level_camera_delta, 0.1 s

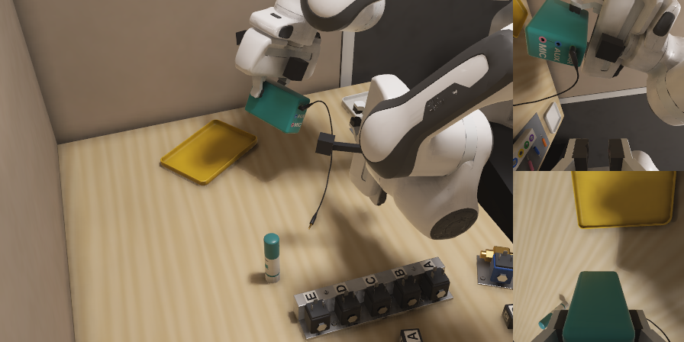R -6 642 993, -39 88 -28, 60 47 64, 40. L 147 614 862, -34 1 94, 15 -99 7, 16. Camera 818, -3 64 76, 100 4 0

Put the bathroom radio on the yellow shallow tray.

R484507506499513490460 L522484490500501500500
